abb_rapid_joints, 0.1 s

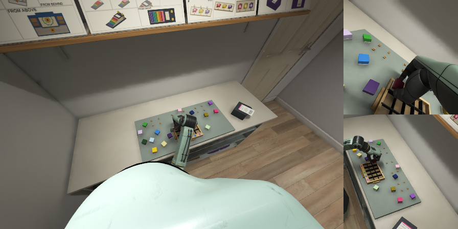R joints 45 7 113 21 -89 -31, 488 -281 75, 0 0 -100, 99 -14 0, 14, tips 20 33 149, 21 78 150, 8 54 76, -14 52 67. Torso joints 654. Base. Camera 96 -35 826, 54 -28 -79, -46 -89 0
MoveAbsJ [44.7,6.7,113.0,20.7,-88.6,-31.4], vmax, fine, tool0;
g_MoveTo 14.4;
Set_thumb [20.1,32.5,148.6];
Set_index [20.7,78.4,149.9];
Set_middle [8.3,53.7,76.3];
Set_ring [-13.5,51.7,67.1];
Set_torso [653.7];
Set_base [0.0,0.0,0.0];

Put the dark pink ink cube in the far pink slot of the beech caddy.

MoveAbsJ [44.7,6.4,112.5,20.7,-87.8,-31.7], vmax, fine, tool0;
g_MoveTo 0.4;
Set_thumb [21.5,44.5,146.1];
Set_index [22.4,66.4,146.8];
Set_middle [8.3,53.7,76.2];
Set_ring [-13.5,51.8,67.0];
Set_base [-0.1,0.0,0.0];
